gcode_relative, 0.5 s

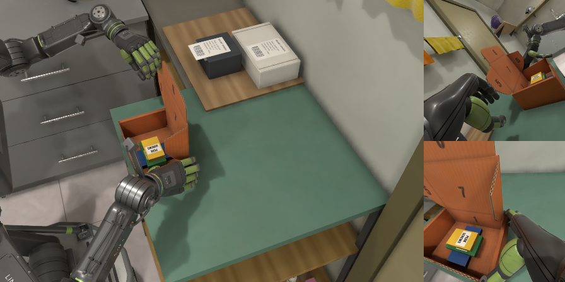R 410 -79 811, -8 67 -74, 99 1 -10, 96, tips 20 -36 108, 23 130 107, 4 127 111, -12 124 110, -29 119 90. L 461 212 876, 25 -61 -75, -27 70 -66, 32, tips 15 -18 125, 21 -65 126, 4 -64 126, -12 -65 122, -28 -67 109. Base. Camera 295 -752 1728, 22 60 -77, 93 -37 -1

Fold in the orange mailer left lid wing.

T1 G91 G1 X0.4 Y-0.4 Z-0.2
T2 G91 G1 X36.7 Y-50.0 Z-0.7 A-0.8 B0.0 C0.1 S18.3
T2 M100 (thumb) 0.1 -8.0 -0.3
T2 M100 (index) 0.0 -0.3 -1.0
T2 M100 (middle) 0.0 -0.6 -1.0
T2 M100 (little) 0.1 1.8 0.1
